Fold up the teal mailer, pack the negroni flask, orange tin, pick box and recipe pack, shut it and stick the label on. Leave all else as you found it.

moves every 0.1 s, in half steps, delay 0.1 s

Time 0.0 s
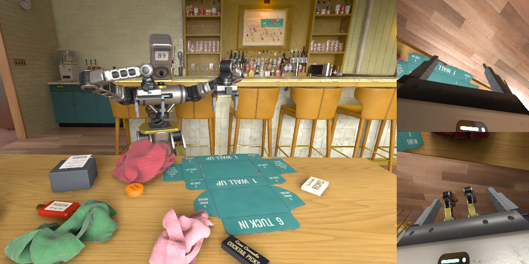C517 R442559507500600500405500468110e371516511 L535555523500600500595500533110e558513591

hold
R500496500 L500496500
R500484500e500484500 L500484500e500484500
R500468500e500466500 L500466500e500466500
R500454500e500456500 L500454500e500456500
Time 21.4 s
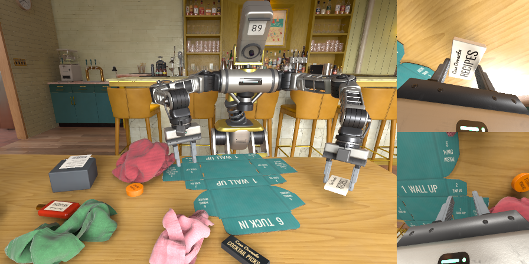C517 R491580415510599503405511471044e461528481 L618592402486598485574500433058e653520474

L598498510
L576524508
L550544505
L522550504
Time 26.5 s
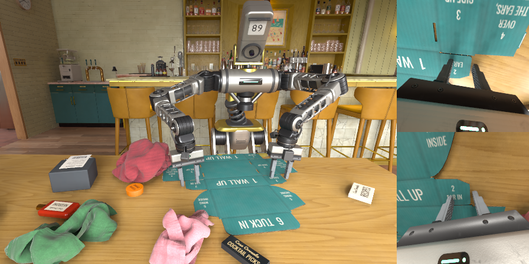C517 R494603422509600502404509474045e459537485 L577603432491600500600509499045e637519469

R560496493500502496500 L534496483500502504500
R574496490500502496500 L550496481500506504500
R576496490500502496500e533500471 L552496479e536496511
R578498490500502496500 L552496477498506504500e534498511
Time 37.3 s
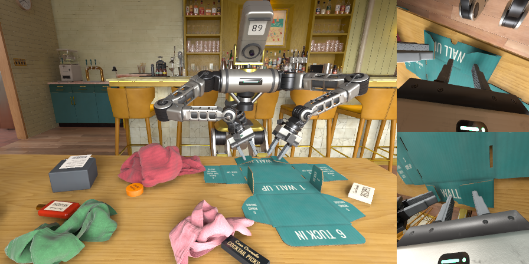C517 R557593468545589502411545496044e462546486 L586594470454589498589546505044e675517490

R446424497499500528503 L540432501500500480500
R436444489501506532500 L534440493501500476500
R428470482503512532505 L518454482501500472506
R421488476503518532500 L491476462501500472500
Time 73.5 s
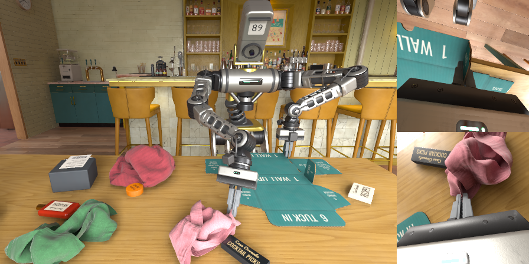C517 R523602376479583448407500537003e501541465 L605601481500600500600500500002e669512484

R462484493496478500500 L492500478500496500500
R456492491494474500500e440492513 L494500480500496500500
R454498491494472502500 L494500480
R454500487494474502500 L492500478500496500500
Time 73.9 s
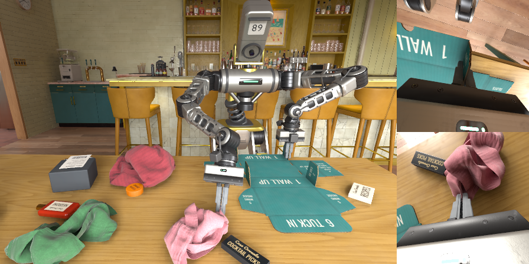C517 R513599374489581442402500519003e487539468 L603601476500600500600500502002e667512483

R458502485494474500500 L492500478
R458502481494476500500 L494500480500496500500
R460502479494476500500 L494500480
R464504479494478500500 L492502480500498500500
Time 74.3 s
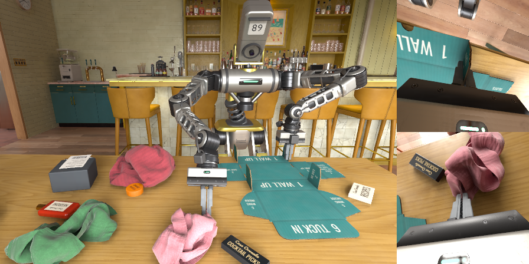C517 R504600370500578437400500501003e481540471 L602601471500600500600500505002e665512481

R466502481494480500500 L492502480500496500500
R478500486496486500500 L496500488
hold
hold
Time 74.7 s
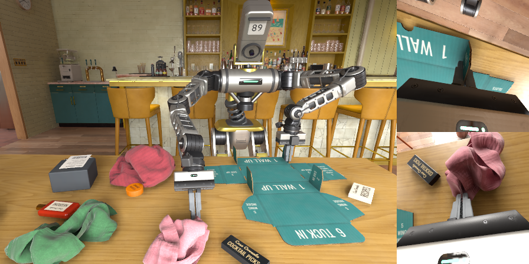C517 R499600367506576436400500491003e481541471 L600601468500600500600500507002e663513480

hold
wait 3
L500500502
hold
L502500502
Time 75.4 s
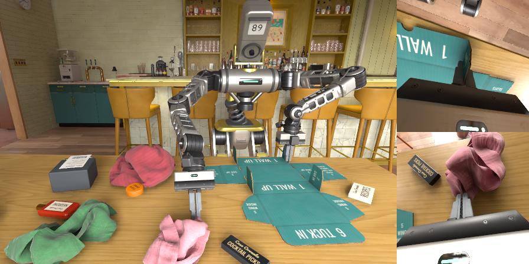C517 R499600367506576436400500491003e481541471 L600601469500600500600500507002e663513480

hold
hold
R500500500502500500533 L500500500500500500528
hold
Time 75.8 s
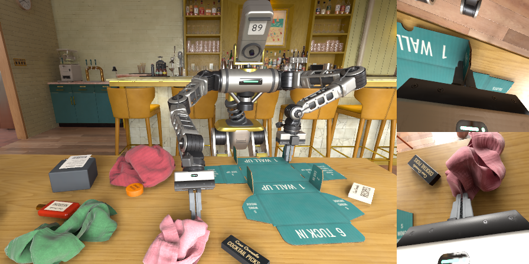C517 R499600367506577436400500491018e481541471 L601601469500600500600500507011e664513480

R500500500500500500500
hold
R498498502 L500496500
R498480510502500500500 L500472498
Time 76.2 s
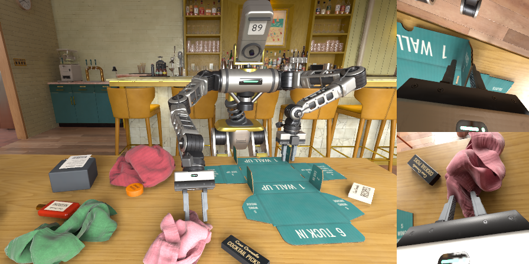C517 R499600367506577436400500491036e481541471 L601601469500600500600500507030e664512480

R498458518506500502507 L500446494
R493444528512498502500 L500430492e504456512
R485438538516496502510e456460513 L504428492500500500505
R477432548520494502500e454454515 L526438487500502502500
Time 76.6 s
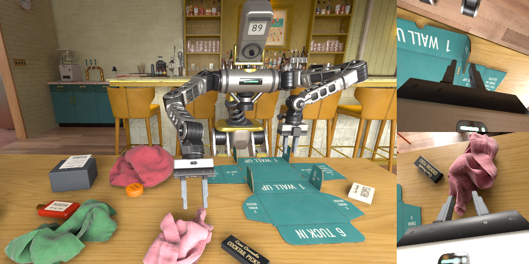C517 R498591372506580441401500490053e476537472 L601589468500600500600500507030e665507482

R473428555522492502507 L552456483500502506510
R477434550522492504500 L562474483498500510500
R481446540518494502500 L556486485498500510500
R488470522510496500500 L534496491
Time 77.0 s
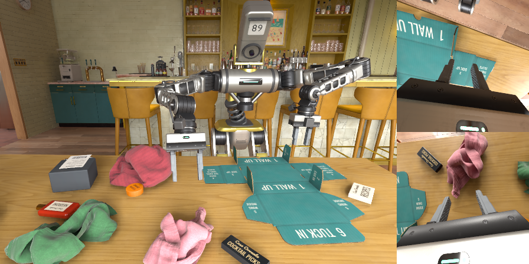C517 R493576383507588454401499485060e467528476 L611581464494600499600506506040e675503492

hold
R498502500502500500500
hold
hold
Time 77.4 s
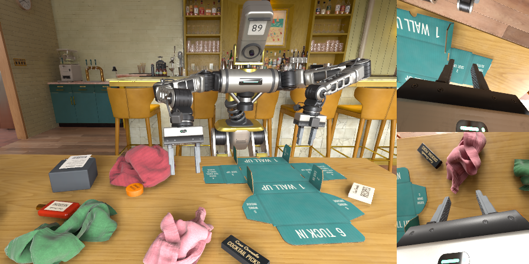C517 R492574385507590457401500484060e465526477 L614581464493600499600507506040e679504496

R481490524506496502508 L510502494500502500500
R459478553514492504519 L520506488500504500500
R443466571518490506500 L528508483500504500500
R442464579522486506511 L532510479500504502504
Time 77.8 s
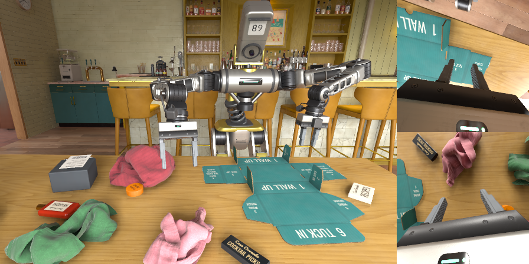C517 R486571392507593463402499480079e461525480 L617581462493600499600507504040e680505497

R438464583522486506500 L536512477500506502500
R436464583522486506509e461476543 L538512477500506502500
R436466583522486506500e463476543 L539512475500506502500
R436470585522486506505e469480545 L539512475500506500506
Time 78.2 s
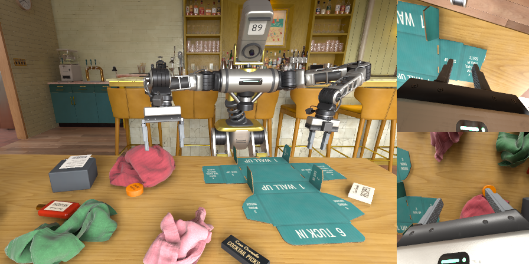C517 R471562412506598480405499469099e450519492 L626584456491600500600509499044e683508501

R438478589520486508500 L539512475500506500500
R438484593518488506500 L537510475500506502500
R442492595516488506500 L536510477500506502500
R446498593514488506500 L532510479500506500500
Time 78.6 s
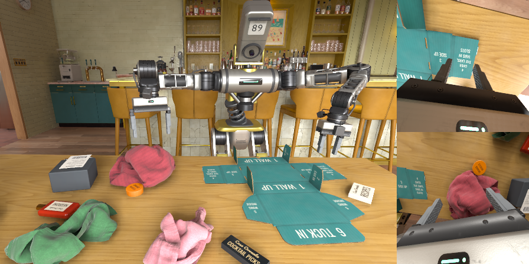C517 R459558429503600492408500461104e444517501 L633586452490599501599510495050e684509502

R452504583510490504500 L528508483500504500500
R461508567508492504500 L522506488500504500500
R479530538
R492552514 L502502498
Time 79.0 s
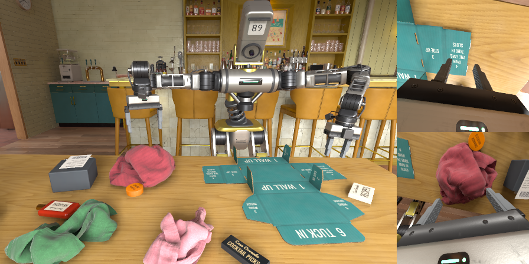C517 R450559445500600499411499454104e439518515 L638588448490599501599510492050e685511503

R498566502502500500500
R500568498
R500570498 L500500500
R500568500
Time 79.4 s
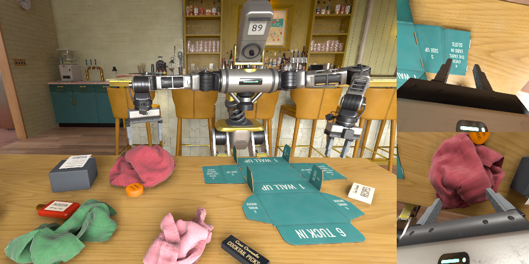C517 R450576446500600500411500454104e438520517 L638588448490599501599510492050e685511503

R500564500
R500558500
R500536500
hold
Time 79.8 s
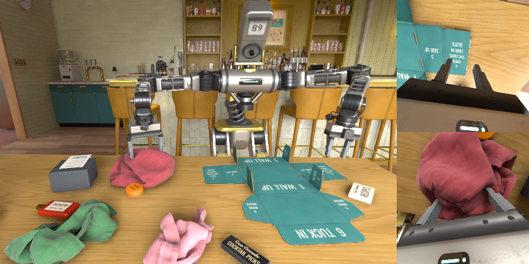C517 R450587446500600500411500454104e438522517 L638588448490599501599510492050e685511503

hold
R500498500500500500490
R500500500500500500490
R500500500500500500490
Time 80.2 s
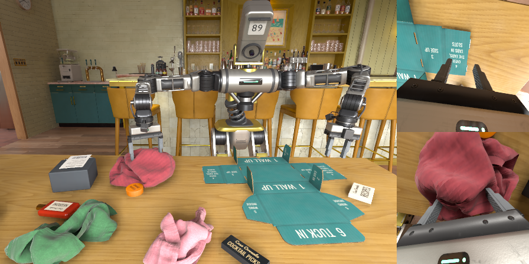C517 R450587446500600500411500454094e438522517 L638588448490599501599510492050e685511503

R500500500500500500490
R500500500500500500490
R500500500500500500490
R500500500500500500490
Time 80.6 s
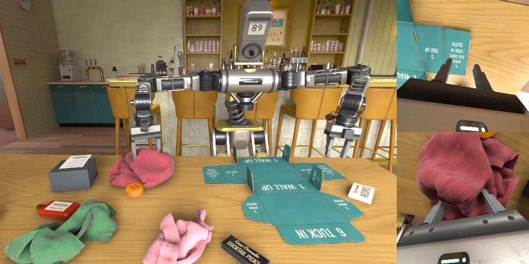C517 R450587446500600500411500454074e438522517 L638588448490599501599510492050e685511503

R500500500500500500490
R500500500500500500490
R500500500500500500490
R500500500500500500490
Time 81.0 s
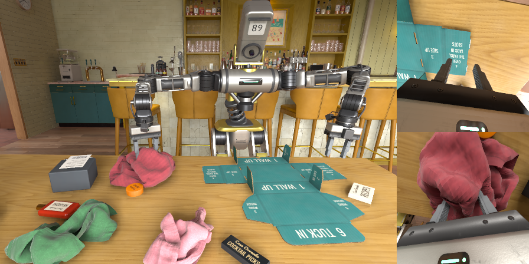C517 R450587446500600500411500454054e438522517 L638588448490599501599510492050e685511503

R500500500500500500490
R500500500500500500490
R500500500500500500490
R500500500500500500490
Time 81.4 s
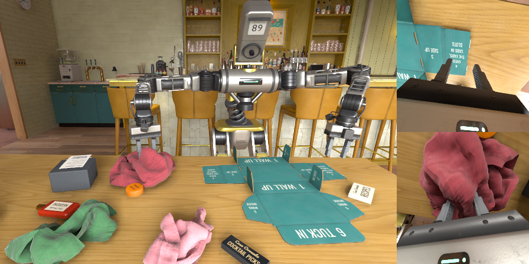C517 R450587446500600500411500454034e438522517 L638588448490599501599510492050e685511503

R500500500500500500490
R500500500500500500490
R500500500500500500490
R500500500500500500490
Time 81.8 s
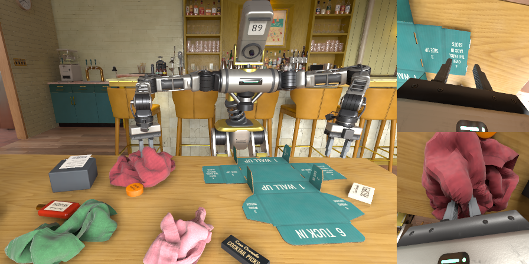C517 R450587446500600500411500454015e438522517 L638588448490599501599510492050e685511503

R500500500500500500493
R500502500500500500493
R500502500500500500495
hold
R500500500
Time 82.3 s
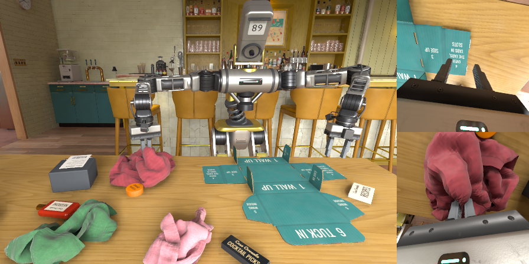C517 R450587446500600500411500454008e438522517 L638588448490599501599510492050e685511503

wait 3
R498498500500514500500
R498498502500528500500
R498498502500534500500
R498496502500534500500
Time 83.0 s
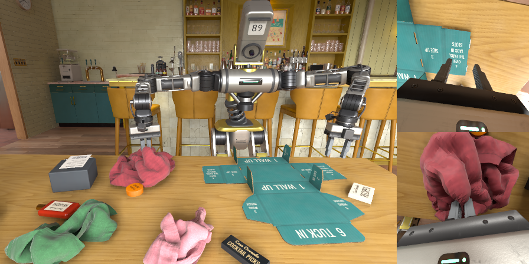C517 R449587446500600500406500466008e438522517 L638588448490599501599510492050e685511503

R496496502500534500500
R496498504500536500500
R498498504500536500500
R498496502500536500500
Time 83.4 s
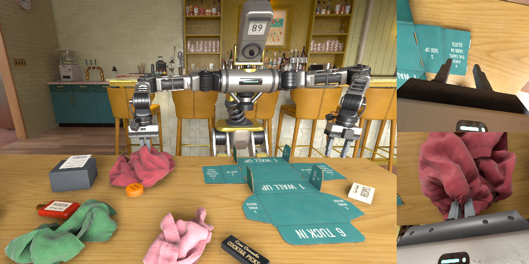C517 R449586447500600500400500495008e438522518 L638588448490599501599510492050e685511503

R498496502500534500500
R496498502500534500500
R498498502500534500500
R498498502500532502500
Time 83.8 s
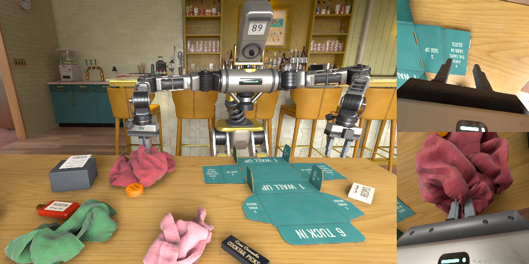C517 R448586447500600500401500517008e438521518 L638588448490599501599510492050e685511503

R500498502500522502500
hold
hold
hold
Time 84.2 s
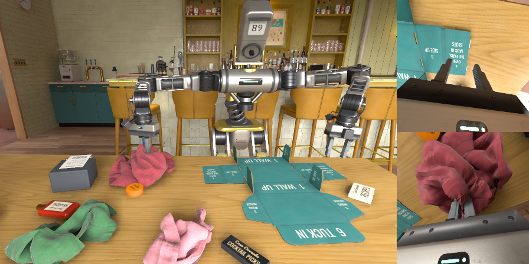C517 R448585448499600500404500529008e438521518 L638588448490599501599510492050e685511503

hold
hold
hold
hold
R500500500500502500500
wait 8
R500484500500512500500
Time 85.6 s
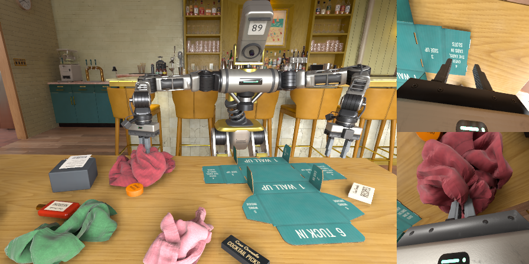C517 R448585448500600500404500529008e438521518 L638588448490599501599510492050e685511503

R500470498500522500500
R500466498500526500500
R500470498500528500500
R500478498500530500500
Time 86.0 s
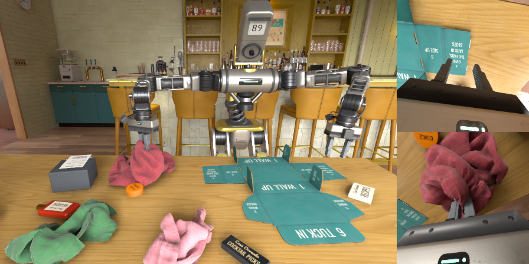C517 R448580447500600500409500542008e438521519 L638588448490599501599510492050e685511503

R500486500500532500500
R500492500500532500500
R500494500500532500500
R500496500500532500500
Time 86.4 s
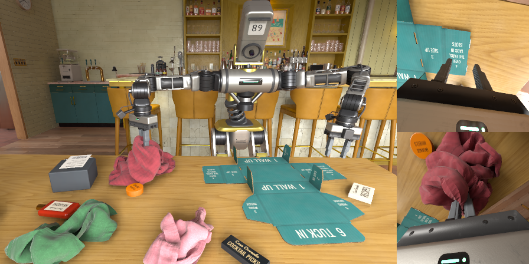C517 R448577447499600500420500560008e438520519 L638588448490599501599510492050e685511503

R500496500500532500500
R500496500500532500500e500492498 Le498500500
R500496500500530500500
R500496500500520498500
